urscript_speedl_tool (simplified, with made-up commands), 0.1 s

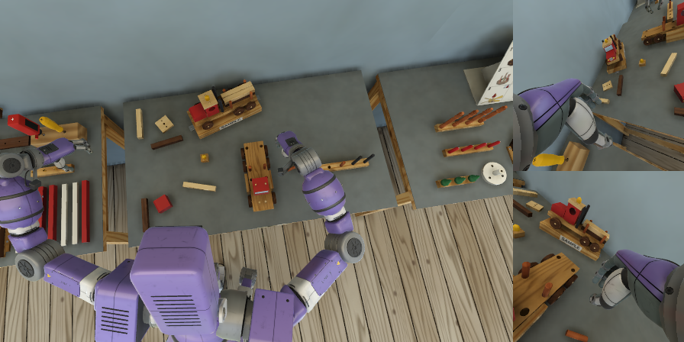R 95 1036 349, -3 100 6, -35 -7 94, 21, tips 15 29 124, 24 65 125, 6 65 125, -10 40 66. L -612 944 283, 0 100 0, -60 0 -80, 67, tips 15 -6 125, 24 -88 126, 6 -88 125, -10 -40 66. Base. Camera 1181, 0 97 25, 100 0 0

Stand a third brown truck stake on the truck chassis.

right: speedl(in_tool([0.000, 0.000, 0.000, 0.00, 0.00, 0.00]), a=5)
right: rq_move(192)
right: set_thumb([0.000, -0.029, 0.005])
right: set_index([-0.004, 0.041, 0.011])
right: set_middle([-0.003, -0.025, -0.015])
right: set_ring([0.000, 0.000, 0.000])
left: speedl(in_tool([0.000, 0.000, 0.000, 0.00, 0.00, 0.00]), a=5)
left: rq_move(75)
left: set_thumb([0.000, 0.000, 0.000])
left: set_index([0.000, 0.000, 0.000])
left: set_middle([0.000, 0.000, 0.000])
left: set_ring([0.000, 0.000, 0.000])
set_base([0.000, 0.000, 0.00])
